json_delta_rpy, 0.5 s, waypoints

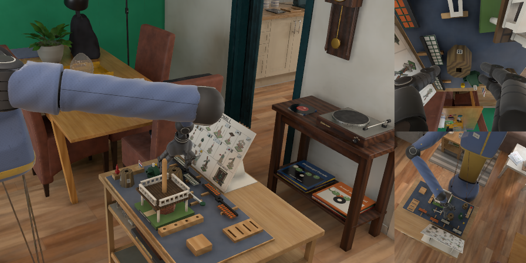R 796 -18 108, 7 33 -94, -98 20 0, 90, tips 0 -57 177, 15 55 178, -15 55 178. Base. Camera -174 -1420 1126, 55 71 -44, 80 -60 4

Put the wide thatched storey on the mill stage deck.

{"arm": {"position": {"x": 6.2, "y": 13.4, "z": -37.0}, "rotation": {"roll": 0.0, "pitch": -0.2, "yaw": 1.0}, "thumb": {"thumb_x": 0.0, "thumb_y": -0.3, "thumb_z": 0.0}, "index": {"index_x": 0.0, "index_y": 0.3, "index_z": 0.0}, "middle": {"middle_x": 0.0, "middle_y": 0.3, "middle_z": 0.0}}}
